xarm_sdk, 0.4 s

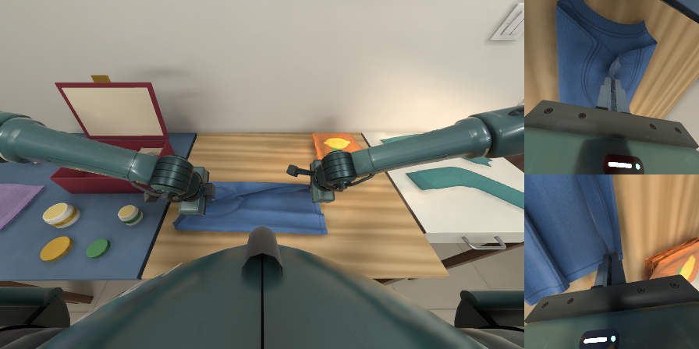R 445 -160 834, 43 -1 -90, 90 -1 43, 4. L 393 163 852, 37 0 -93, 93 0 37, 5. Base. Head 0 49. Camera 107 0 1288, 66 0 -75, 0 -100 0
right.set_servo_cartesian([445.1, -160.3, 833.5, 154.7, 0.3, 89.3])
right.set_gripper_position(28)
left.set_servo_cartesian([392.6, 162.6, 852.4, 158.4, 0.2, 90.2])
left.set_gripper_position(37)
base.move(0.0, 0.0, 0.0)
head.move(0.1, 48.8)

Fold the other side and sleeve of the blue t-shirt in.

right.set_servo_cartesian([444.7, -160.4, 828.6, 153.5, 0.3, 89.3])
right.set_gripper_position(0)
left.set_servo_cartesian([391.2, 162.4, 839.3, 157.0, 0.2, 90.2])
left.set_gripper_position(48)
